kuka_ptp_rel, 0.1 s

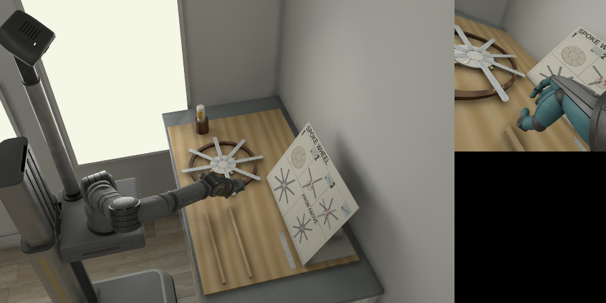R joints 75 65 80 111 -62 29 8, 525 -7 79, 2 23 -97, 93 35 10, 15, tips 14 20 91, 14 59 92, 6 36 62. Torso joints 521. Base. Camera 262 -1071 1330, 16 71 -69, 97 -23 -2

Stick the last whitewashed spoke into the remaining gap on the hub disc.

PTP_REL {A1 1.10, A2 1.19, A3 -0.24, A4 -2.44, A5 0.87, A6 0.82, A7 -2.31}
GRIP(15.7)
